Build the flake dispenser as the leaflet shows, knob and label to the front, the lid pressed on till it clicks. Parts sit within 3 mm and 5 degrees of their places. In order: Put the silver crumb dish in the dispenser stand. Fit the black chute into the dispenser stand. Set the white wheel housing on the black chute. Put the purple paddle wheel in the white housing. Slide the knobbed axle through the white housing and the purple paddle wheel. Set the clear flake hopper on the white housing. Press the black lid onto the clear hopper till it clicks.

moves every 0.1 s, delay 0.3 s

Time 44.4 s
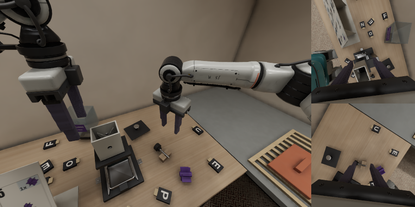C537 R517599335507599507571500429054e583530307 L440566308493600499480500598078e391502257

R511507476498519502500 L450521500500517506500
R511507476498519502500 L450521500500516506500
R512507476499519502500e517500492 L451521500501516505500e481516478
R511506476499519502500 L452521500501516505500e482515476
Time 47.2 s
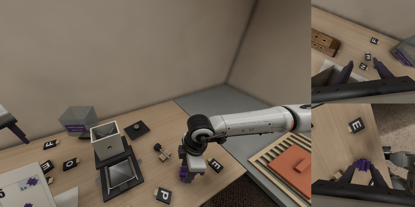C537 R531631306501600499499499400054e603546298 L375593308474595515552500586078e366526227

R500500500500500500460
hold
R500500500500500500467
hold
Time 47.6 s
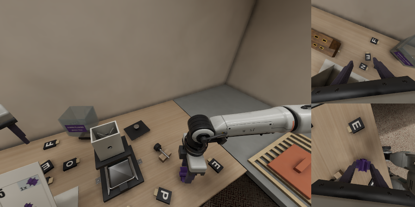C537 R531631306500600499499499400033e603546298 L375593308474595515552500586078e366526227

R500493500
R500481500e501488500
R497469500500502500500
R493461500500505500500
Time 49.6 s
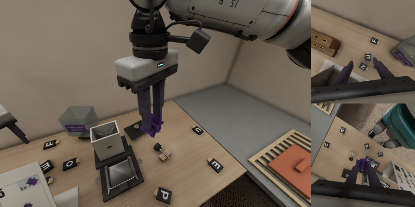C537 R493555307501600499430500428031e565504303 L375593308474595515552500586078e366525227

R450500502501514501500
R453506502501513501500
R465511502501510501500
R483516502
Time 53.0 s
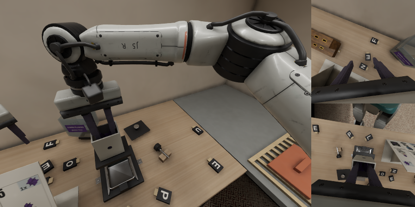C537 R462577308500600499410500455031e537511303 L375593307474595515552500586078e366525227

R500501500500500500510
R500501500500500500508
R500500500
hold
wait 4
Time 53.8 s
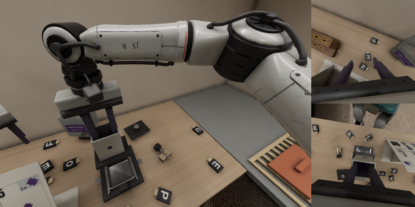C537 R462577308500600499410500455039e537511303 L375593307474595515552500586078e366525227

hold
R500487500
R500473500
R500463500
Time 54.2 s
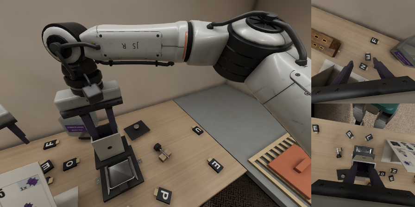C537 R462577308500600499410500455039e537511303 L375593307474595515552500586078e366525227

R502461502500500500525
R514472512500498500500
R528486524500496499500
R539496532499496499500
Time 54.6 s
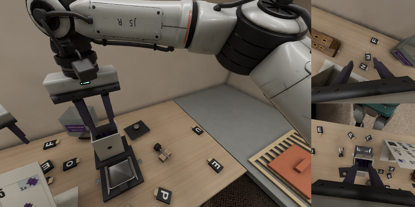C537 R462563308500600499410500456039e536505300 L375593307474595515552500586078e366525227

R541503534499495500500
R540512532499494500500
R537522529500494499500
R531533525500495499500
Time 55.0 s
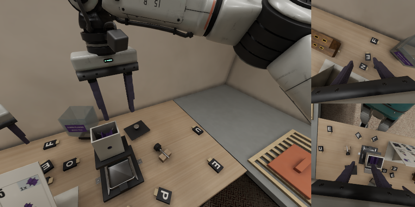C537 R477560321500600499414500450064e548506303 L375593307474595515552500586078e366526227

R525542521500495499500
R519547516500494499500
R516550513500495499500
R513551510500495500500
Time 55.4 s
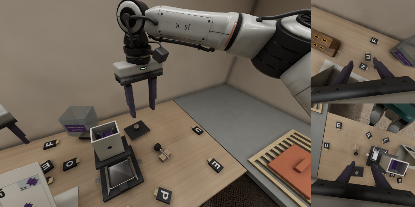C537 R491573332501600498418500443064e560514308 L375593307474595515552500586078e366526227

R512552509499495500500
R511552509500495500500e506523504
R510551509500496500500e504522503
R509548507500497500500
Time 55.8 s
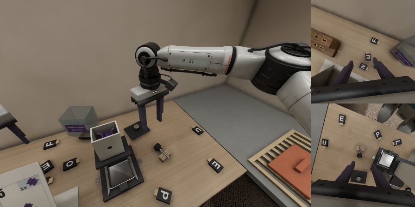C537 R497596337502600497423500436064e565525310 L375593307474595515552500586078e366526227

R507544504500498500500
R503533502500498500500
R501522501
R500511500501500500500
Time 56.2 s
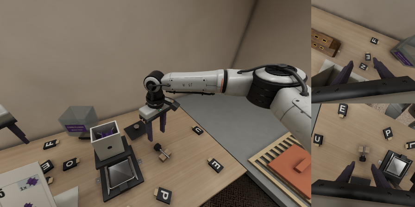C537 R501617340503600497427500432064e567535311 L375593307474595515552500586078e366525227

R500504500
hold
hold
hold
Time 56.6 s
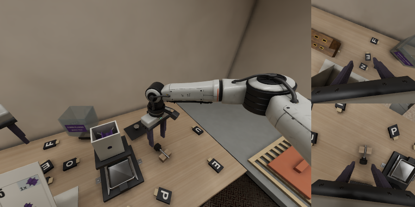C537 R501623340503600497427500432064e566538312 L375593307474595515552500586078e366525227

R500510499
R501521498
R501527498
R501526499
R500522499
R500517499
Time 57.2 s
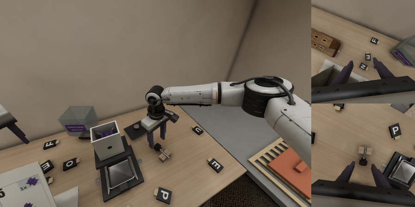C537 R502629339503600497427500432064e566542312 L375593307474595515552500586078e366525227

R500509500
R500504500
hold
hold
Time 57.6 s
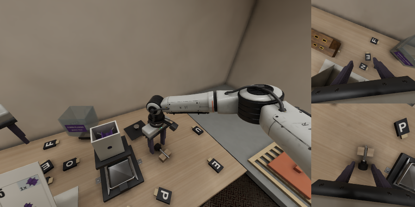C537 R502638339503600497427500432064e565546311 L375593307474595515552500586078e366525227

hold
R500499500500500500460
R500500500500500500460
R500500500500500500460
R500500500500500500460
R500500500500500500463
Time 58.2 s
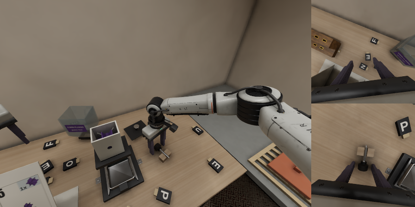C537 R502638339503600497427500432064e565546311 L375593307474595515552500586078e366525227

hold
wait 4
R500486500
R501473500500498500500
R505466500500491500500
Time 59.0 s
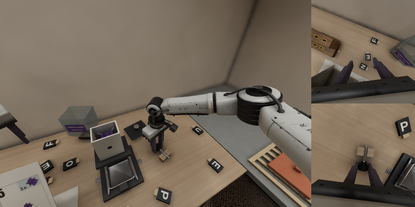C537 R502638339503600497427500432036e565546311 L375593307474595515552500586078e366525227

R510466500499485499500
R512472501499481498500
R513479501498479496500
R513483500498479495500
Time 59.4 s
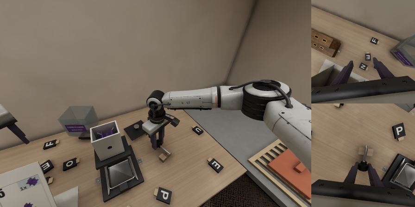C537 R503627339503600498434500425036e569539311 L375593307474595515552500586078e366525227

R513483501498479494500
R513483500498479494500
R513483501499480493500e497485499
R514483501500480492500
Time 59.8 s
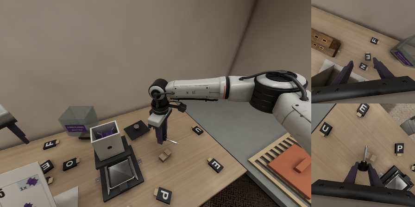C537 R509617339509600498460501408036e570535311 L375593307474595515552500586078e366525227

R514483501500480492500
R513483502500480492500
R513483503500480492500
R513482502501480493500
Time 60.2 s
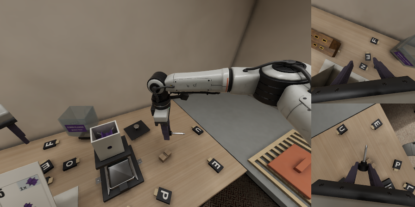C537 R515610340520598501490503401036e569529310 L375593307474595515552500586078e366525227

R513482502502480494500
R511483501502479495500
R510483500502479496500
R508483499502479498500
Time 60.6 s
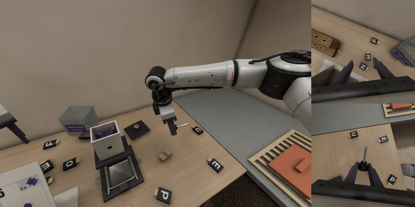C537 R520602341529595510521504402036e571523309 L375593307474595515552500586078e366525227

R507483498501479499500
R505484495500479500500
R503485492499479501500
R500486488498479503500
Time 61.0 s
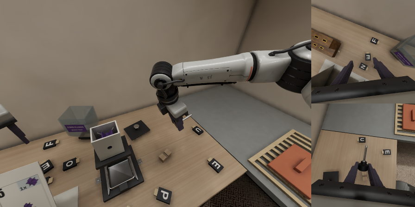C537 R524595341528593523552505415036e579519307 L375593307474595515552500586078e366525227

R497487484497480504500
R492489477496480503500
R486491470495480503500e511495494
R482494465494480504500e508495495
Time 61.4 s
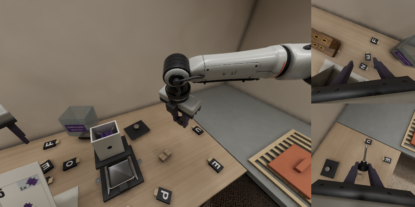C537 R525588336517594529576506436036e589517303 L375593307475595515552500586078e366525227

R481497463493480504500
R481500465493480503500
R482503468492480503500
R484505471492480502500
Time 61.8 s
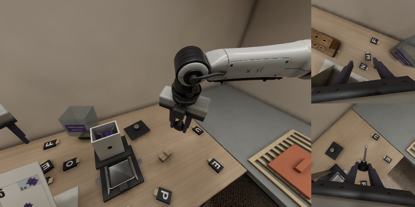C537 R519585323503597525592507461036e592515301 L375593307474595515552500586078e366525227

R486506474492480502500
R487508476493480501500
R488509477493479501500
R486508477494479501500
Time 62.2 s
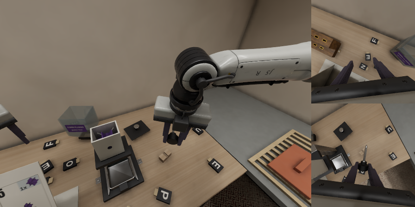C537 R512586309493599514599508490036e591518302 L375593307474595515552500586078e366525227

R484507475495479500500
R476504470496480500500e473498509
R468499465497481500500
R461492463499487500500
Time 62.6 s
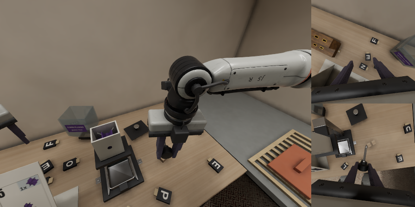C537 R506590299490599501597510521036e586522305 L375593307474595515552500586078e366525227

R457486464499493500500
R455483472
R459484483
R472490498
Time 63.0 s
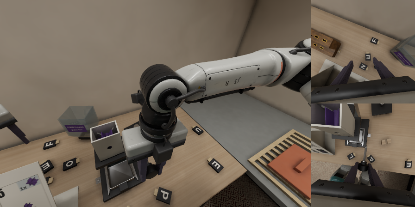C537 R491588284491600496590510543036e566517308 L375593307474595515552500586078e366525227

R485496510
R494499510
R498500505
R499500501501500501500
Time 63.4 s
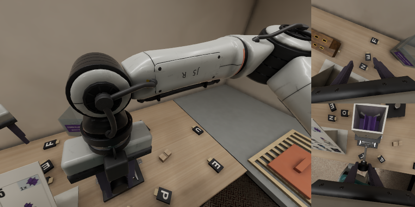C537 R476583279491599495589510544036e553515308 L376593307474595515552500586078e367525227

R500500501
hold
hold
hold
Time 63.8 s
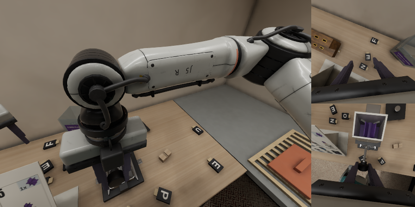C537 R475583281490599495589511544036e553516308 L375593307474595515552500586078e366525227

hold
R499500502
R498500504
R498500505e498497499
R498500506
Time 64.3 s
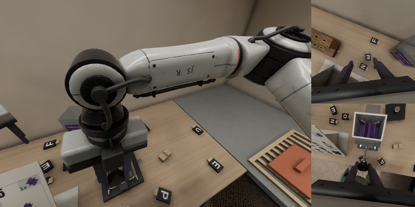C537 R475583281490599495589511544036e553516308 L375593307474595515552500586078e366525227

R498500506501500499500
R498500505
R498500505
R498500505
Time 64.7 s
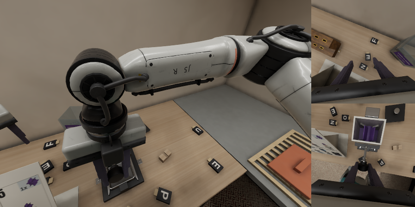C537 R474583284491599496589510544036e552515308 L375593307474595515552500586078e366526227

R498500505
R497500505
R497500506
R498500506
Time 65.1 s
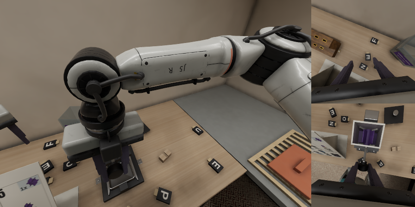C537 R473583286491600496589510544036e552516308 L375593307474595515552500586078e366526227

R498500505
R497500505
R497500505
R497500505
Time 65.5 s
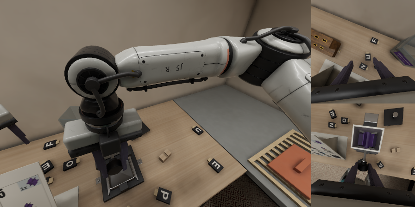C537 R472583288491600496589510544036e551516308 L375593307474595515552500586078e366526227

R498500505
R498500505
R498500505
R497500505
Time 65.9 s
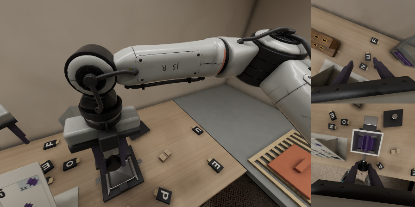C537 R471583290491600496589510544036e551517308 L375593307474595515552500586078e366526227

R497500505
R498500505
R498500505
R498500505
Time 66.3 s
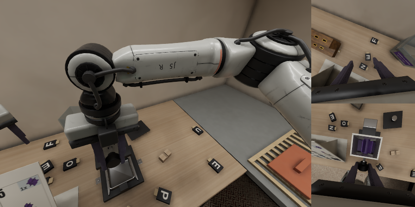C537 R470583293491600496589510544036e550517308 L375593307474595515552500586078e366526227

R497500505
R497500505
R497500505
R497500505
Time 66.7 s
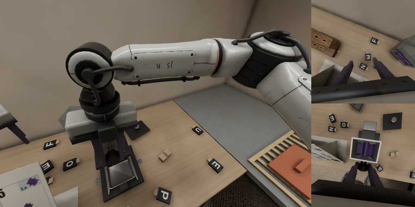C537 R469583295491600496589510544036e549517308 L375593307474595515552500586078e366526227

R498500505
R498500504
hold
hold
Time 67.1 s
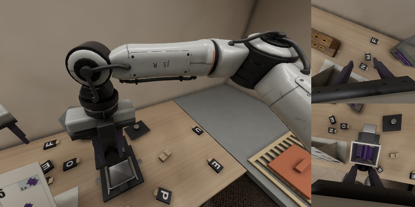C537 R468583297491600496589510544036e548518308 L375593307474595515552500586078e366526227

R500500500500500500522
hold
hold
hold
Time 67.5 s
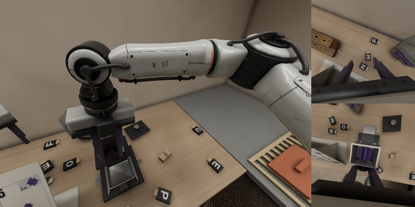C537 R467583297491600496589510544036e548518308 L375593307474595515552500586078e366526227

hold
hold
R501488500 L504498505501504501540
R503474501 L508496511501508502540
R505463502 L512493517502513503540
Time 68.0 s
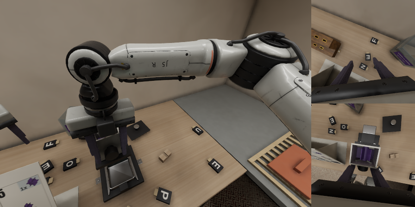C537 R467583298491600496589510544058e548518308 L375593307474595515552500586078e366526227

R507460504501500501500 L514492521503516503540
R515461510504501502500 L516491523504517504540
R525466517508501503500e529480494 L517491524504518504540e505492510
R534485523511501503500e541489496 L518491525504518503540
